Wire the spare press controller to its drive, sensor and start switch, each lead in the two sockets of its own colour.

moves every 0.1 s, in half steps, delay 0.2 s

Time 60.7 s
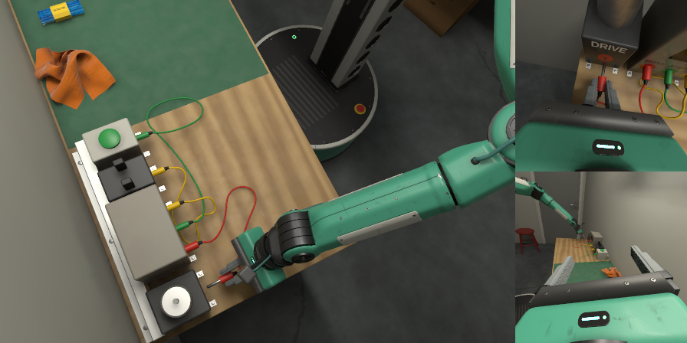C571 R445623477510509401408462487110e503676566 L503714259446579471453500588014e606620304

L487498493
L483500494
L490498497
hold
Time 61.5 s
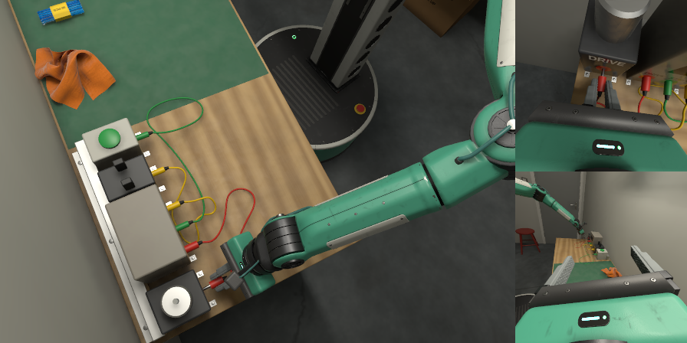C571 R445623477510509401408462487110e503676566 L500714257446579471453500588014e602621305

L481498492
L479498492
L475500489
L475500489
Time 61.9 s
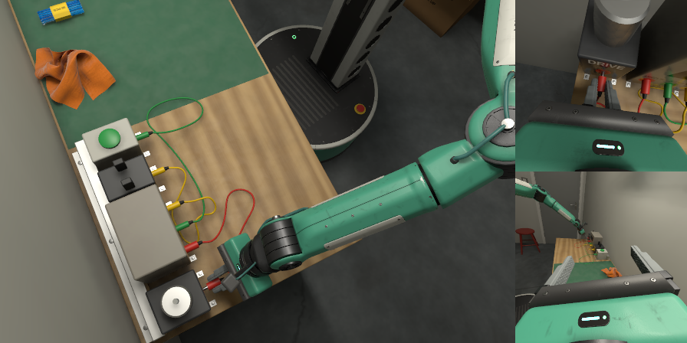C571 R445623477510508401408462487110e503676565 L498714256447580471453500588014e600623305

hold
hold
hold
L494500499
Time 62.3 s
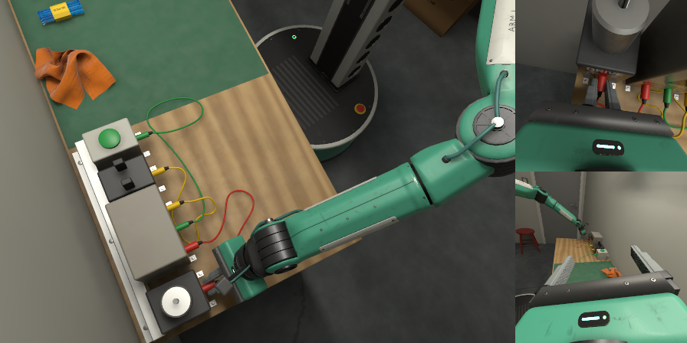C571 R445623477510508401408462487110e503676565 L496714255447580472453500588014e598624306

L502500502
L502500504
hold
hold
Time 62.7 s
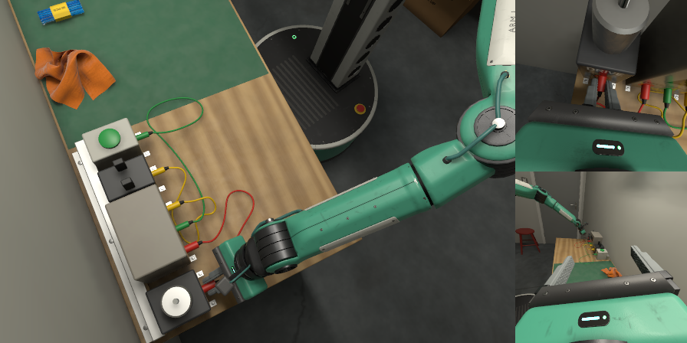C571 R445623477510509401408462487110e503676566 L496714255447580471453500588014e598624306

hold
L500500504500500502516
hold
L502498502
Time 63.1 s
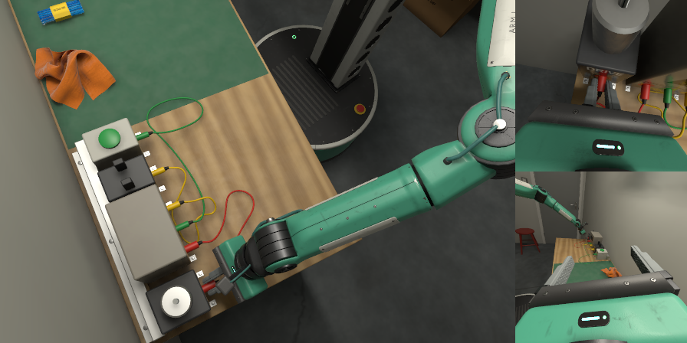C571 R445623477510509401408462487110e503676566 L496714255447579471453500588014e599623306

L504496502500500500500
hold
L502498502
hold
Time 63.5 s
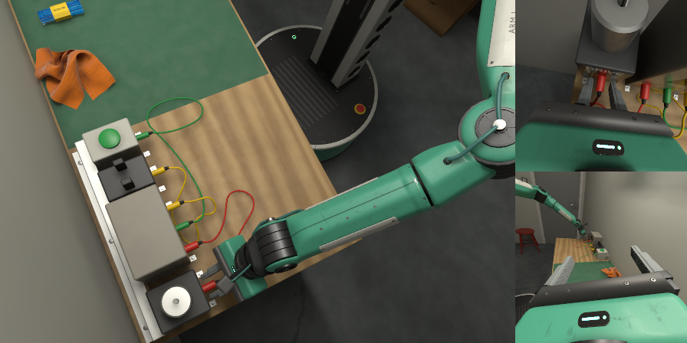C571 R445623477510509401408462487110e503676566 L496714256446579471453500588030e599623306

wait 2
L515484508
L528468515500500500507e527466491
L540452518e543452489
L545444523500500500520
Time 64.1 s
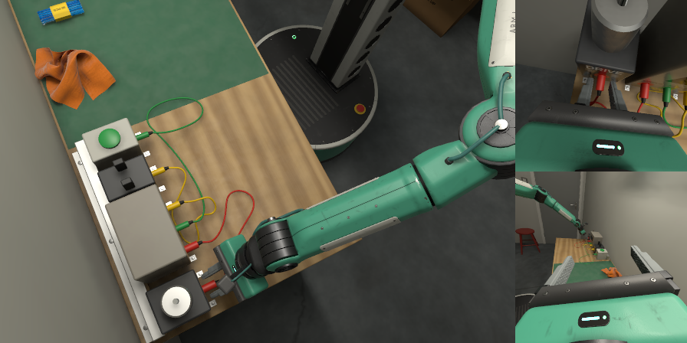C571 R445623477510509401408462487110e503676566 L497713256446579471453500588030e600622305

L547440525
L545436523500500500516
L543436524
L540438522500500500509
